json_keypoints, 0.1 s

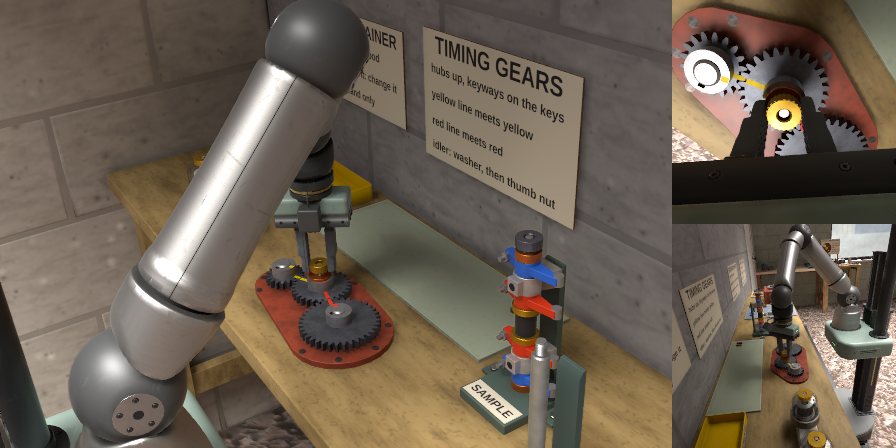R 401 283 62, 0 -1 -100, 80 -60 0, 28. Camera -61 -683 701, 40 78 -47, 87 -49 -8
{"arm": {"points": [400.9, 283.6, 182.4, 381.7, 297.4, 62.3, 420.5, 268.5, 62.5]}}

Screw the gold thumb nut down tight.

{"arm": {"points": [400.9, 283.7, 182.4, 393.8, 290.0, 62.4, 408.3, 276.0, 62.5]}}
